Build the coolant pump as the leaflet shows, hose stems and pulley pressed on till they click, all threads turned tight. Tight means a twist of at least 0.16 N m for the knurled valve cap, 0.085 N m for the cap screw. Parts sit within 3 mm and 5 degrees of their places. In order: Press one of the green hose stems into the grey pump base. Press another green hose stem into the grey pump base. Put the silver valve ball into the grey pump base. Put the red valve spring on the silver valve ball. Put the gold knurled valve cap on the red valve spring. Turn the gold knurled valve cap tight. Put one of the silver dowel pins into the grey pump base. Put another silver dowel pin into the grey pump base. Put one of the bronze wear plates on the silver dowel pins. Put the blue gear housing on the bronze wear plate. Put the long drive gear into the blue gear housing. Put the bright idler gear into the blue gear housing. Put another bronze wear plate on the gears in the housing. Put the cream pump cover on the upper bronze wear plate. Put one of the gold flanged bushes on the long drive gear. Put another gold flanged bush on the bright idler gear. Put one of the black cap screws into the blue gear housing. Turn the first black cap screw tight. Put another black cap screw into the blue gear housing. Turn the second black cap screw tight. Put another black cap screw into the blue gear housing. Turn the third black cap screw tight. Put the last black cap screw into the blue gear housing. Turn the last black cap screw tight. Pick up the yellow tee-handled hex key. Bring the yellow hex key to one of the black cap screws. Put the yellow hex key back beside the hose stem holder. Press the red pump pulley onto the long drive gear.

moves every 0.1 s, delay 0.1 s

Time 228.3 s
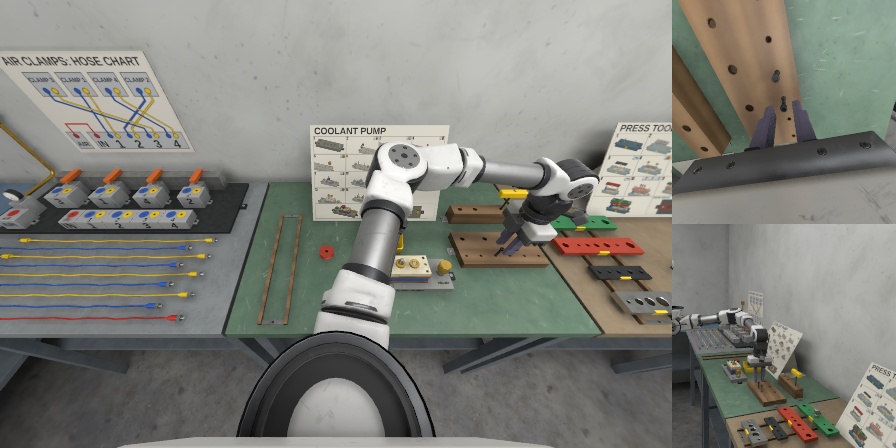C549 R617628339501600499499499400025e526560332 E500549

hold
hold
hold
hold
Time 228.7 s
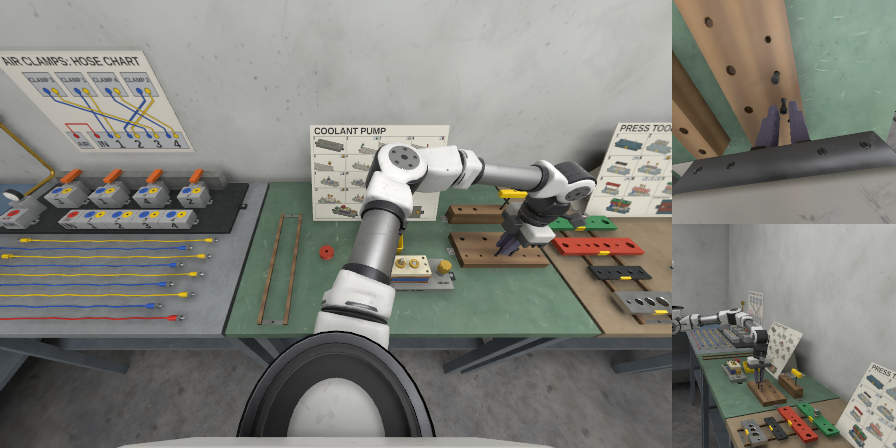C549 R617628339501600500499500400010e526560332 E500549

hold
hold
R500498500
R500484500
R497470499500497500500
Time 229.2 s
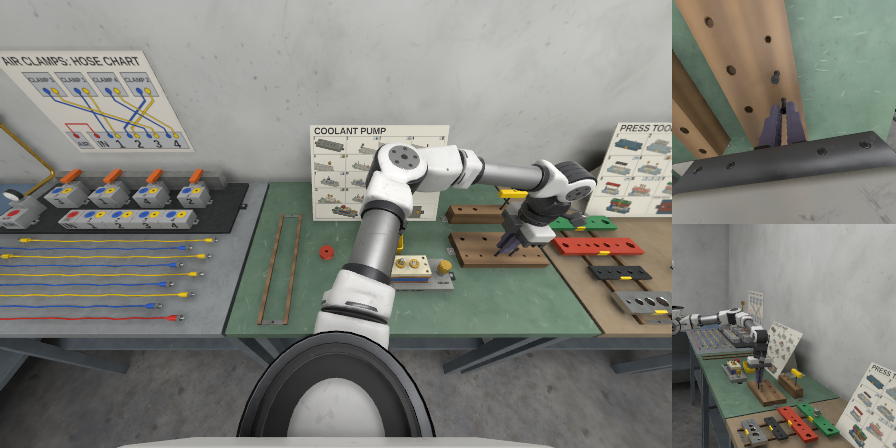C549 R617626339501600500499500400009e526559332 E500549

R485467495500482500500
R471473490500466500500
R458480486500454500500
R450484484499448500500e450485502
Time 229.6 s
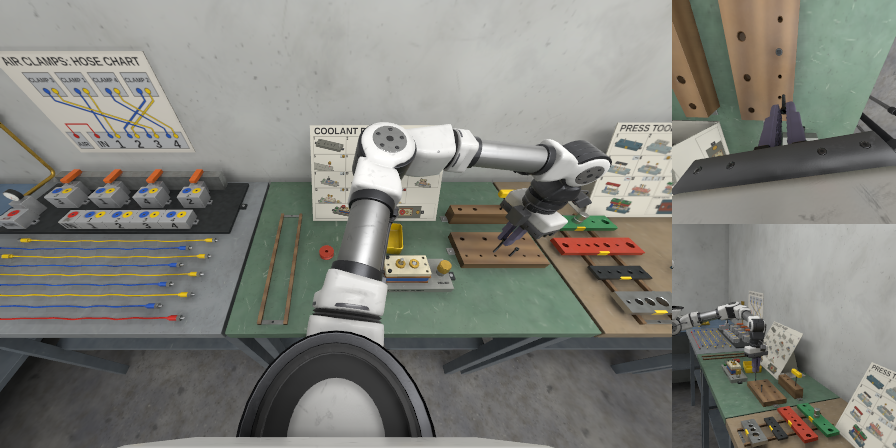C549 R606614335501600500543500410009e514548332 E500549

R447487483499446500500e447500504
R446489483499446501500e448501501
R446491483499446501500e448501498
R446493482500446501500e448499494
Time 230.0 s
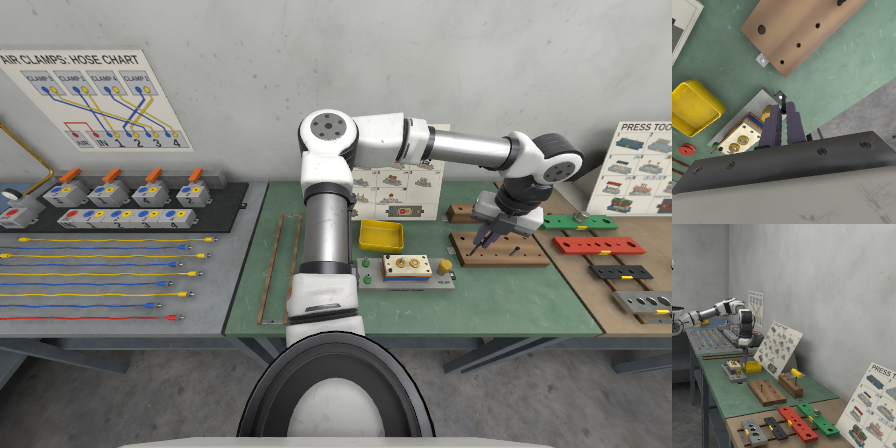C549 R583608328501600500595499468009e491547332 E500549

R448496483500446501500e450502492
R452498484499447500500e453497487
R462503488499452500500e463499488
R474506492499461501500e475508495
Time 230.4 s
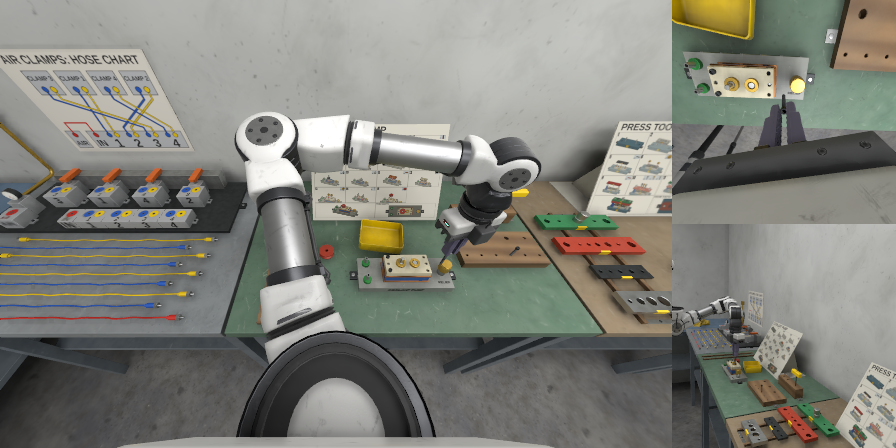C549 R564607322501600500593499536009e475546328 E500549

R487505496499477501500e488511500
R496502499500492500500e496504500
hold
hold
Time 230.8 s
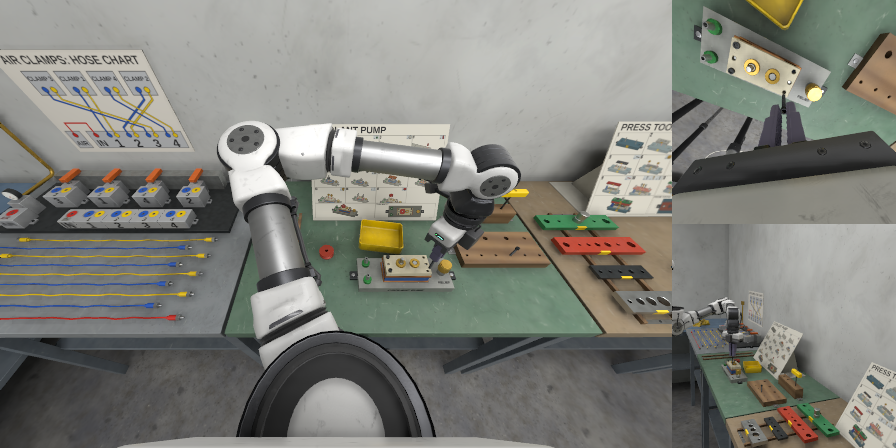C549 R559609320500600500580500560009e468549327 E500549

R501505500
R501510500
R500513500
R500514500
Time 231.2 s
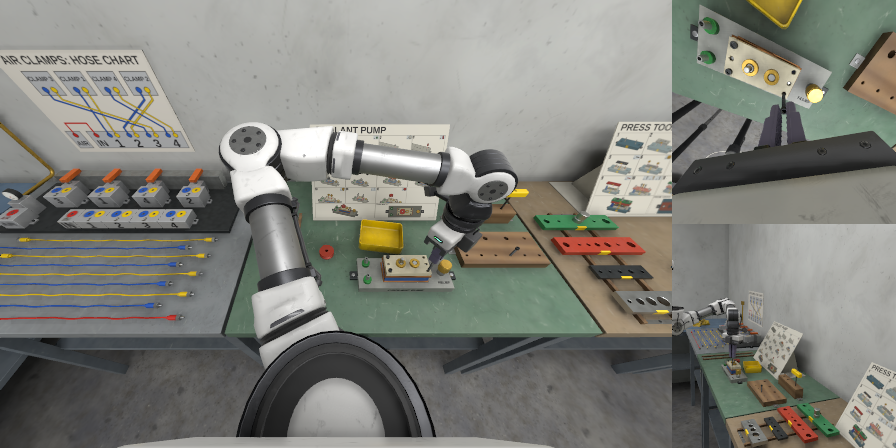C549 R559611320500600500580500560009e468549327 E500549

R500516500
R500519500
R500519500
R500518500
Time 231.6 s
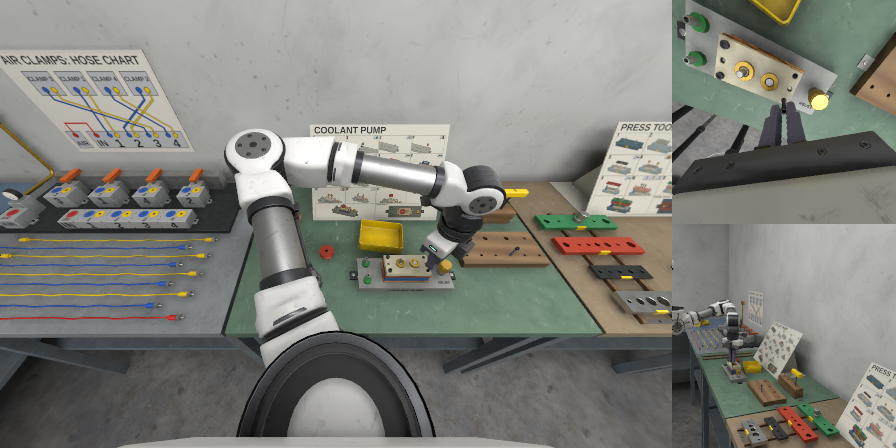C549 R559620320500600500580500560009e469553329 E500549

R500514500
R500509500
hold
R500502500
